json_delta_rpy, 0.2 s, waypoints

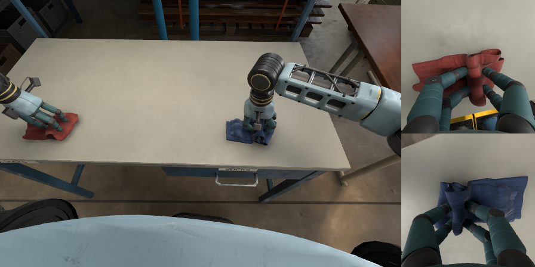R 454 -136 842, -2 -15 -99, 11 98 -15, 11, tips 18 -28 130, 19 0 129, -19 -4 128, -19 -28 130. L 383 546 843, 0 -15 -99, -3 -99 15, 24, tips 18 32 131, 19 -8 129, -19 -1 130, -19 34 131. Base. Head 7 60. Camera 117 8 1346, 49 6 -87, 12 -99 0

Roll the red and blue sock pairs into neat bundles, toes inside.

{"right": {"position": {"x": 0.7, "y": 1.3, "z": -1.5}, "rotation": {"roll": 0.4, "pitch": 0.0, "yaw": 0.0}, "grip": 0.00, "thumb": {"thumb_x": 0.0, "thumb_y": 14.4, "thumb_z": -3.5}, "index": {"index_x": 0.0, "index_y": -17.3, "index_z": -10.6}, "middle": {"middle_x": 0.0, "middle_y": -14.7, "middle_z": -9.9}, "ring": {"ring_x": 0.0, "ring_y": 21.1, "ring_z": -5.6}}, "left": {"position": {"x": -0.2, "y": 0.3, "z": -2.6}, "rotation": {"roll": 1.0, "pitch": 0.2, "yaw": 0.0}, "grip": 0.00, "thumb": {"thumb_x": 0.0, "thumb_y": -16.0, "thumb_z": -3.0}, "index": {"index_x": 0.0, "index_y": 18.5, "index_z": -9.4}, "middle": {"middle_x": 0.0, "middle_y": 18.6, "middle_z": -12.2}, "ring": {"ring_x": 0.0, "ring_y": -25.0, "ring_z": -6.0}}, "base": {"forward": 0.1, "left": 0.2, "turn_left": 0.0}}
